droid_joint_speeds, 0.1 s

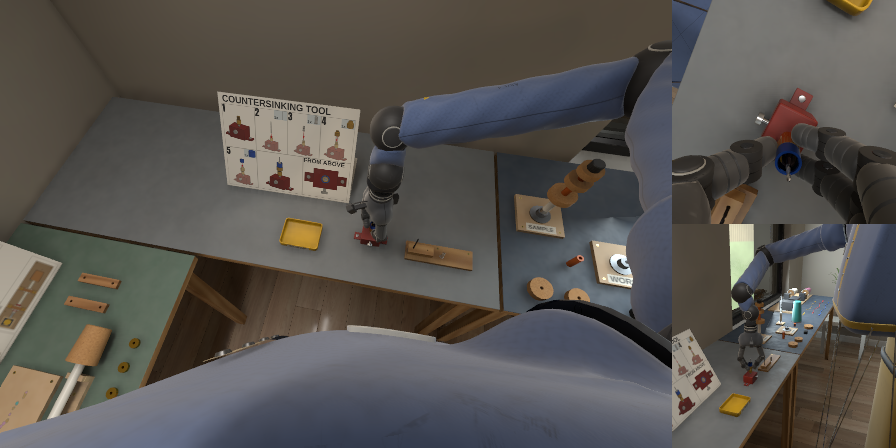R joints 72 38 -106 119 -73 -26 160, 527 -147 87, 0 0 -100, 99 15 0, 10, tips 0 -17 176, 15 16 178, -15 16 178. Torso joints 919. Camera 120 -11 915, 46 -3 -89, -7 -100 0

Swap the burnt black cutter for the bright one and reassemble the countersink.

[0.05, 0.00, -0.07, 0.00, 0.05, 0.02, -1.72, 1.00, 0.000, 0.019, -0.007, 0.000, -0.014, 0.000, 0.000, 0.000, 0.000, -0.001]
